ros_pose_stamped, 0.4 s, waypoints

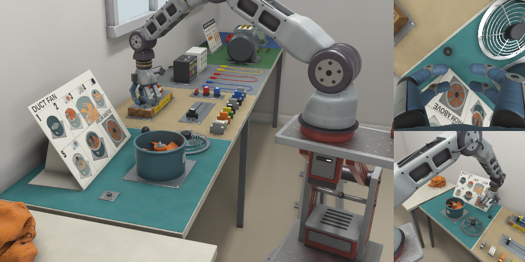R 215 -688 133, 0 -1 -100, 36 93 -1, 36, tips 19 -26 131, 18 26 131, -18 26 130, -18 -26 130. Base. Camera 1486 264 713, -80 -45 -40, -50 87 0
pose: {position: {x: 0.2154, y: -0.6882, z: 0.1328}, orientation: {x: 0.183, y: 0.983, z: -0.003, w: 0.002}}
gripper: {position: 0.0362}
thumb: {thumb_x: 0.0186, thumb_y: -0.0262, thumb_z: 0.1308}
index: {index_x: 0.0184, index_y: 0.0259, index_z: 0.1309}
middle: {middle_x: -0.0184, middle_y: 0.0257, middle_z: 0.1304}
ring: {ring_x: -0.0184, ring_y: -0.0257, ring_z: 0.1304}
base: {forward: 0.0000, left: 0.0000, turn_left: 0.000}

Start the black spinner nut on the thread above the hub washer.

pose: {position: {x: 0.1839, y: -0.7178, z: 0.0668}, orientation: {x: 0.194, y: 0.981, z: -0.003, w: -0.002}}
gripper: {position: 0.0360}
thumb: {thumb_x: 0.0185, thumb_y: -0.0262, thumb_z: 0.1308}
index: {index_x: 0.0184, index_y: 0.0258, index_z: 0.1309}
middle: {middle_x: -0.0184, middle_y: 0.0260, middle_z: 0.1305}
ring: {ring_x: -0.0184, ring_y: -0.0254, ring_z: 0.1300}
base: {forward: -0.0003, left: -0.0001, turn_left: 0.000}
